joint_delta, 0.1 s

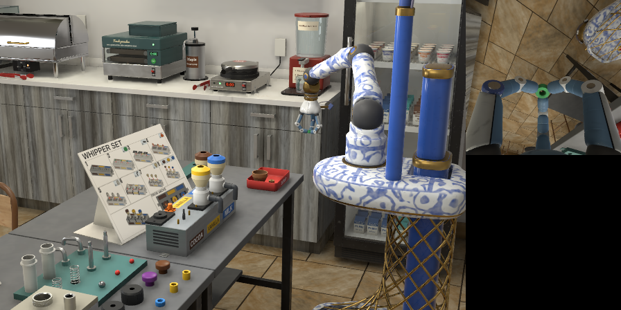R joints 78 57 41 73 -38 63 -123, 386 -473 89, 1 -1 -100, 0 100 -1, 17, tips 0 -18 132, 14 8 132, -14 7 132. Torso joints 539. Base. Camera -320 2252 818, 35 -89 -28, -93 -36 0

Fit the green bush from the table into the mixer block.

R499500500501500500501485t500503499i497498498m503497498 B498551500
